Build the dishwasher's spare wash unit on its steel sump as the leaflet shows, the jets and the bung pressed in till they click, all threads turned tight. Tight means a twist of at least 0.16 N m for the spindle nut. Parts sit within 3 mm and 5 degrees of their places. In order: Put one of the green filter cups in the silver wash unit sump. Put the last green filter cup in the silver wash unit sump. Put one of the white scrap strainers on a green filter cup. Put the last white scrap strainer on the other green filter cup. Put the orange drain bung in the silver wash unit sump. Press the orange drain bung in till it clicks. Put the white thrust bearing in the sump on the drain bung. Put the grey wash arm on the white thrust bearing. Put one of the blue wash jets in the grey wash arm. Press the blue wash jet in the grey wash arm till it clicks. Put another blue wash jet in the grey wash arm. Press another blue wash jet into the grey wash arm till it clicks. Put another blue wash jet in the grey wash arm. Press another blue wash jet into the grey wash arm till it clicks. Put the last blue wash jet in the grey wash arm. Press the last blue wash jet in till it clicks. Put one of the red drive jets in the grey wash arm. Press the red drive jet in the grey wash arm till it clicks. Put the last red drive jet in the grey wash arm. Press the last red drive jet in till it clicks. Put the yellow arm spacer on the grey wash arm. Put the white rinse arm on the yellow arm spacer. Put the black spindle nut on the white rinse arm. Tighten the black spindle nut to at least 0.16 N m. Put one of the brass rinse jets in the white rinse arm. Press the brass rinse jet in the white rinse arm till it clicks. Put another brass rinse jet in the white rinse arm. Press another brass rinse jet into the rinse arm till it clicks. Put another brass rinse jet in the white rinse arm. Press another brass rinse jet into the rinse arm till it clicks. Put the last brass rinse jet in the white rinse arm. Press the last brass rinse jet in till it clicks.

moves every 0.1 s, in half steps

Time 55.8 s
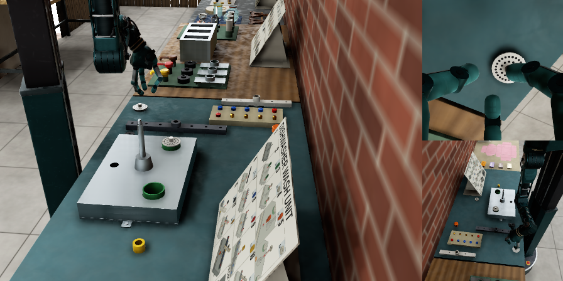C530 R437660624502600500401502511034t500475652i522513652m478513652e424608560

R450512510500478503500
R469508505500486503500
R486504503
R497502500501498501500
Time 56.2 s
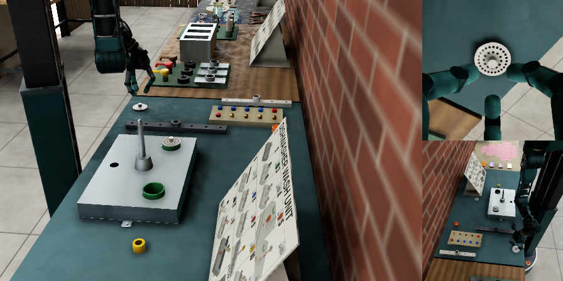C530 R431660625500600500400500503034t500475652i522513652m478513652e424608560

hold
hold
R499522504
R497542506
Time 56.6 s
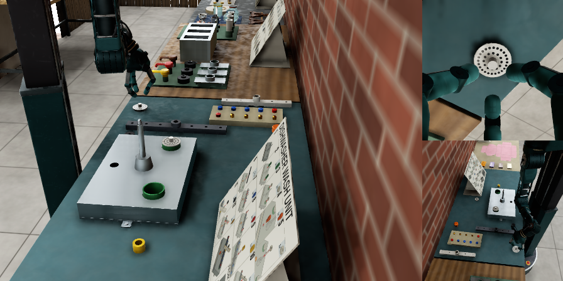C530 R431663625500600500400500502034t500475652i522513652m478513652e424608560

R497554506
R500556503
R500548500
R499532499
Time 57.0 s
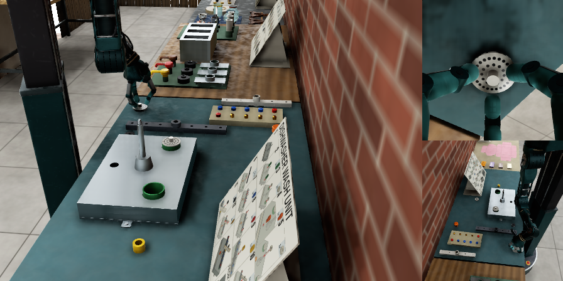C530 R431673625500600500400500503034t500475652i522513652m478513652e424608561

R499516499
hold
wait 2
Rt500504500i496498500m503498500
hold
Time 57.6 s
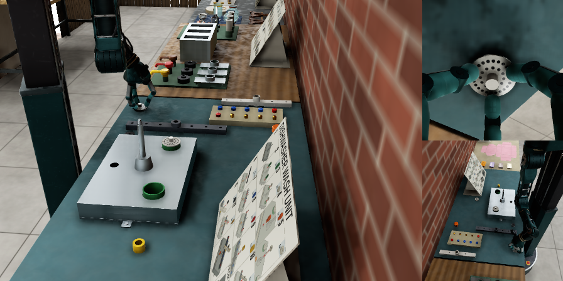C530 R431674625500600500400500502033t500475652i521512652m478513652e424608561

Ri496497500m504498500
Rt500504500i496497500m504498500
Ri496497500
Rt500504501i496497500m504498501
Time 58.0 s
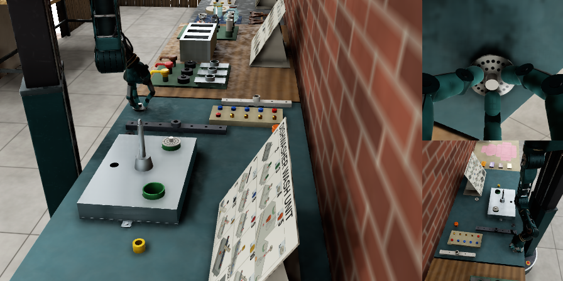C530 R431674625500600500400500503022t500481652i516509653m482510652e424608561

Rt500504501i495497500m504498501
Rt500504500i495497500m504498500
Rt500506500i495497500m505497500
Rt500506500i495497500m505497500
